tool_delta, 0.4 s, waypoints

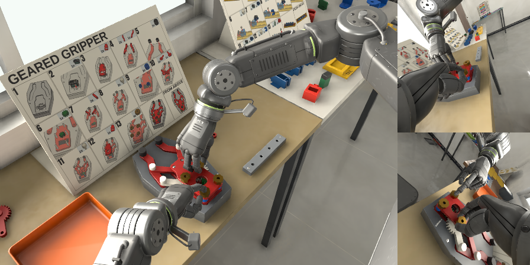R 10 625 503, 2 100 2, -56 3 -83, 10, tips 15 28 104, 21 51 105, 5 51 105, -8 35 48, -18 35 43. L -2 636 383, 30 94 15, -21 22 -95, 0, tips 27 -65 79, 24 -93 101, 4 -33 53, -8 -32 49, -19 -32 46. Base. Camera 701, 1 72 69, 100 -1 0

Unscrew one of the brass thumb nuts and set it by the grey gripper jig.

R500502500497499397499t498500500i499497499m500501499r500500503l500499503 L499501502499500500500t500500500i499506502m500500500r500500500l500500501 B500500500
